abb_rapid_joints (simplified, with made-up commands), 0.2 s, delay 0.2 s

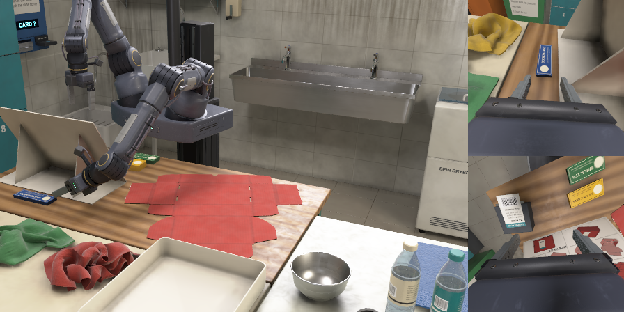R joints -20 22 5 117 -26 53 42, 363 -102 230, 0 0 -100, 0 100 0, 110. L joints 22 73 4 58 45 58 54, 640 158 56, 24 -83 -50, -96 -27 0, 60. Torso joints 582. Base. Camera 1469 1482 751, -74 -57 -36, -62 79 2
T_ROB_R: MoveAbsJ [-19.6,21.6,5.2,117.3,-25.6,52.8,42.3], v10, fine, tool0;
T_ROB_R: g_MoveTo 110.0;
T_ROB_L: MoveAbsJ [21.7,72.8,3.9,58.3,45.3,58.0,54.4], v10, fine, tool0;
T_ROB_L: g_MoveTo 59.8;
Set_torso [581.9];
Set_base [0.0,0.0,0.0];

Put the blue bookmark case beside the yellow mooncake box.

T_ROB_L: MoveAbsJ [19.1,78.0,4.5,54.0,45.9,55.7,55.3], v150, fine, tool0;
